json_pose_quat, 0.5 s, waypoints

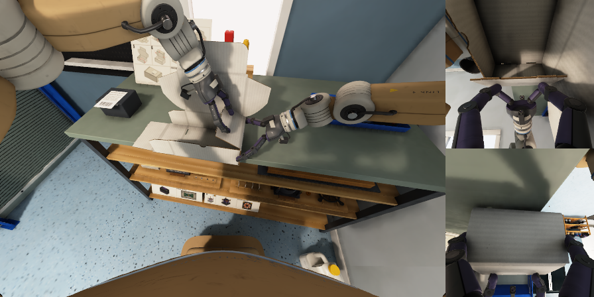R 445 -60 50, 9 80 -59, -99 13 1, 126, tips 0 -86 137, 0 81 140. L 457 -20 128, -8 -48 -88, 98 -18 0, 64, tips 0 40 146, 0 -40 147. Base. Head 0 52. Camera 105 -1 433, 62 0 -79, 0 -100 0
{"right": {"position": [0.445, -0.060, 0.050], "rotation": [0.335, -0.587, 0.671, 0.303], "gripper": 0.126, "thumb": [0.000, -0.086, 0.137], "index": [0.000, 0.081, 0.140]}, "left": {"position": [0.457, -0.020, 0.128], "rotation": [0.161, 0.742, 0.622, -0.191], "gripper": 0.064, "thumb": [0.000, 0.040, 0.146], "index": [0.000, -0.040, 0.147]}, "base": [0.000, 0.000, 0.000], "head": [0.000, 0.901]}

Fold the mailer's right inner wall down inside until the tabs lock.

{"right": {"position": [0.445, -0.060, 0.051], "rotation": [0.334, -0.586, 0.672, 0.304], "thumb": [0.000, -0.067, 0.145], "index": [0.000, 0.042, 0.149]}, "left": {"position": [0.454, -0.030, 0.051], "rotation": [0.141, 0.749, 0.626, -0.166]}}
